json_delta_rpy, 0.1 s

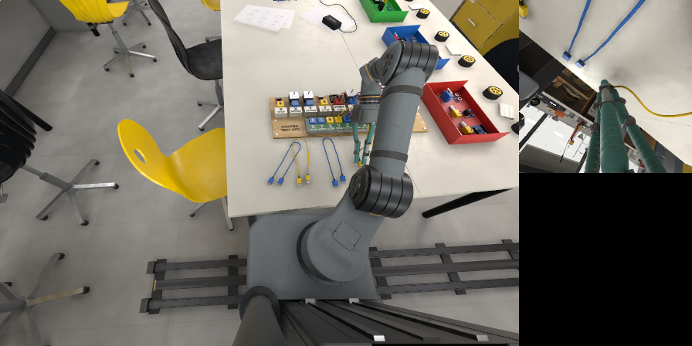R 393 -214 40, -72 -2 -70, 70 3 -72, 18. Base. Head 0 63. Camera 4 169 700, 45 0 -89, 0 -100 0

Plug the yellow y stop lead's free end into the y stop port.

{"arm": {"position": {"x": 1.1, "y": -0.7, "z": 14.8}, "rotation": {"roll": 0.1, "pitch": -2.6, "yaw": -2.7}, "grip": 0.00}}
